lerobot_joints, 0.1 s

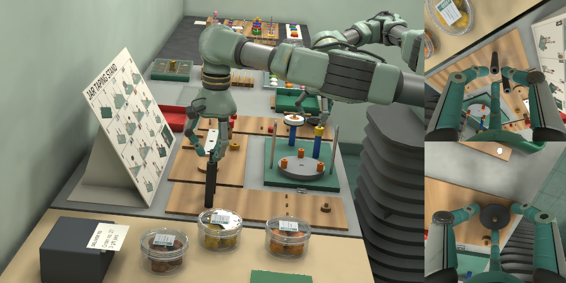R joints 93 91 -101 134 -127 100 30, 291 -414 805, 0 0 -100, -95 31 0, 64, tips 0 -40 147, 35 20 147, -35 20 147. L joints 103 20 -102 60 -111 109 0, 626 168 925, 0 0 -100, 100 -5 0, 28, tips 0 22 146, 19 -11 146, -19 -11 146. Torso joints 256. Base. Camera 651 1430 1462, -2 -93 -38, -100 0 6
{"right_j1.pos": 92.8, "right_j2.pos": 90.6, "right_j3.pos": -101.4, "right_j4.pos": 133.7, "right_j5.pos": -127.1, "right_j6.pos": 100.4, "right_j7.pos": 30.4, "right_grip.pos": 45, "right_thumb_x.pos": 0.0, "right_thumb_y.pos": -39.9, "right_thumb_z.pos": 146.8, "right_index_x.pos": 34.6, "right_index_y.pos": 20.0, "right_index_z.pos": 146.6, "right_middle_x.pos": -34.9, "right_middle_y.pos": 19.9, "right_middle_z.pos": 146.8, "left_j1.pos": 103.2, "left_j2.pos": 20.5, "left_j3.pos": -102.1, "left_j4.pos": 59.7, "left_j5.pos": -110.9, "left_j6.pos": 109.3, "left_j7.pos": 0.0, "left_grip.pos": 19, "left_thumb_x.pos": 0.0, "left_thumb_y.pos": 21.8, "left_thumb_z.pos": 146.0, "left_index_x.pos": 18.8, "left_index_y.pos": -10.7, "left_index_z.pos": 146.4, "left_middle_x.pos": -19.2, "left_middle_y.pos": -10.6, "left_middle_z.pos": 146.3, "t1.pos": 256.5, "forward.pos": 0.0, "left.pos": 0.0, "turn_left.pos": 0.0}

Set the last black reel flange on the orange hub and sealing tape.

{"right_j1.pos": 92.8, "right_j2.pos": 90.6, "right_j3.pos": -101.3, "right_j4.pos": 133.9, "right_j5.pos": -127.0, "right_j6.pos": 100.5, "right_j7.pos": 31.0, "right_grip.pos": 26, "right_thumb_x.pos": 0.0, "right_thumb_y.pos": -28.6, "right_thumb_z.pos": 146.8, "right_index_x.pos": 25.1, "right_index_y.pos": 14.2, "right_index_z.pos": 146.6, "right_middle_x.pos": -24.4, "right_middle_y.pos": 14.2, "right_middle_z.pos": 146.8, "left_j1.pos": 103.2, "left_j2.pos": 20.5, "left_j3.pos": -102.1, "left_j4.pos": 59.7, "left_j5.pos": -110.9, "left_j6.pos": 109.3, "left_j7.pos": 0.0, "left_grip.pos": 19, "left_thumb_x.pos": 0.0, "left_thumb_y.pos": 21.9, "left_thumb_z.pos": 146.0, "left_index_x.pos": 19.0, "left_index_y.pos": -10.7, "left_index_z.pos": 146.4, "left_middle_x.pos": -19.3, "left_middle_y.pos": -10.6, "left_middle_z.pos": 146.3, "t1.pos": 256.5, "forward.pos": 0.0, "left.pos": 0.0, "turn_left.pos": 0.0}
